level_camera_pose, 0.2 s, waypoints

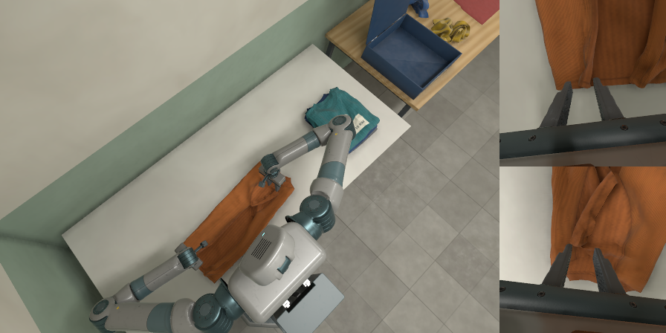R 113 1545 463, 12 99 -10, -75 15 64, 40. L -296 1561 122, -15 98 12, 74 19 -64, 40. Base. Camera 2425, -1 94 35, 100 1 0
R528886366512599490425515564040 L426890281485598512574519436040 B500500500

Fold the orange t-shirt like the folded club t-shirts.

R526879368512599490425516564040 L426882281499600501575501434040
